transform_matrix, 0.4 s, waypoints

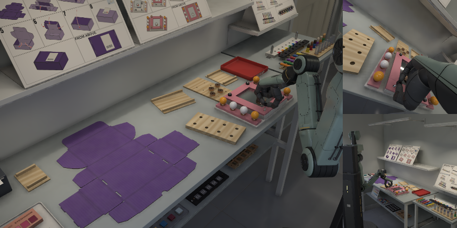R 216 -380 864, 1 -1 -100, 66 -75 2, 3, tips 23 39 129, 24 70 131, 8 53 79, -13 50 71. Base. Camera 459 813 1623, 11 -82 -57, -99 -12 -2
matrix: 0.752 0.659 0.011 0.216 0.659 -0.752 -0.011 -0.380 0.001 0.016 -1.000 0.864; gripper: 0.003; thumb: 0.023 0.039 0.129; index: 0.024 0.070 0.131; middle: 0.008 0.053 0.079; ring: -0.013 0.050 0.071
base: 0.000 0.000 0.000

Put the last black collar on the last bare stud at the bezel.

matrix: 0.752 0.659 0.011 0.216 0.659 -0.752 -0.012 -0.379 0.001 0.016 -1.000 0.854; gripper: 0.000; thumb: 0.023 0.042 0.127; index: 0.025 0.066 0.129; middle: 0.008 0.053 0.080
